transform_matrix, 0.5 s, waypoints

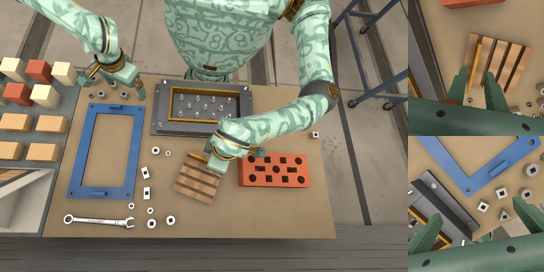R 392 -265 138, 0 0 -100, -29 -96 0, 110. L 566 53 129, 1 0 -100, 98 -22 1, 26. Base. Camera 697 -24 691, -33 5 -94, -15 98 10
right matrix: 0.957 -0.290 0.001 0.392 -0.290 -0.957 0.004 -0.265 0.000 -0.004 -1.000 0.138; gripper: 0.110
left matrix: 0.219 0.976 0.005 0.566 0.976 -0.219 -0.001 0.053 0.000 0.006 -1.000 0.129; gripper: 0.026
base: 0.000 0.000 0.000

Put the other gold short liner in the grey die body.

left matrix: 0.219 0.976 0.005 0.562 0.976 -0.219 -0.001 0.029 0.000 0.005 -1.000 0.073
base: 0.000 0.000 0.001
